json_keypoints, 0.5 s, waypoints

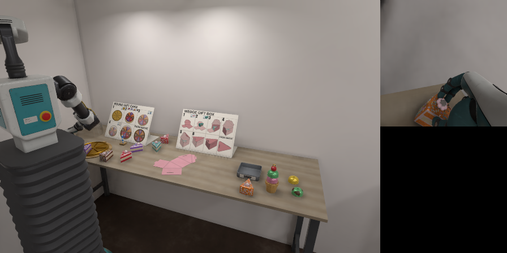R 498 -352 54, 18 24 -95, 57 77 30, 33, tips 15 23 124, 24 70 125, 6 71 125, -10 40 60, -21 40 55. Base. Camera -1179 364 789, 56 -75 -36, -80 -60 -1
{"arm": {"points": [476.2, -380.7, 168.5, 482.9, -371.9, 46.2, 512.9, -331.5, 62.1], "thumb": [15.0, 22.9, 123.8], "index": [24.3, 70.3, 125.3], "middle": [6.2, 71.1, 125.0], "ring": [-9.6, 40.0, 60.5], "little": [-21.0, 39.9, 54.9]}, "base": [0.0, 0.0, 0.000]}

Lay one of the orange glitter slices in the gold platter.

{"arm": {"points": [494.3, -383.7, 230.2, 500.4, -378.2, 109.0, 528.6, -354.3, 117.5], "thumb": [16.9, 41.3, 119.5], "index": [22.9, 60.4, 123.1], "middle": [6.0, 62.5, 122.6], "ring": [-10.0, 41.4, 56.8], "little": [-21.3, 41.3, 51.6]}, "base": [0.1, 0.2, 0.001]}
